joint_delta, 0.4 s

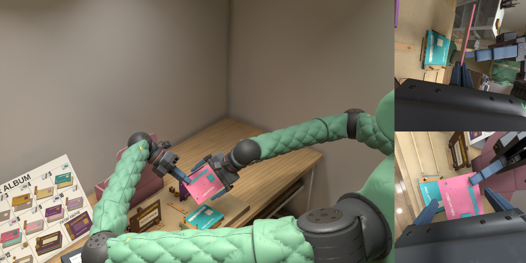R joints 74 22 -85 117 -138 66 -16, 684 201 1017, 48 51 -72, 72 23 65, 110. L joints 68 51 -69 92 -52 99 -19, 723 251 1021, -58 -55 -61, -62 -19 76, 2. Torso joints 716. Camera -368 818 1942, 75 -42 -51, -50 -87 -2

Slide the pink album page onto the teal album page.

R492499495483493486490500 L501499499498501503502498
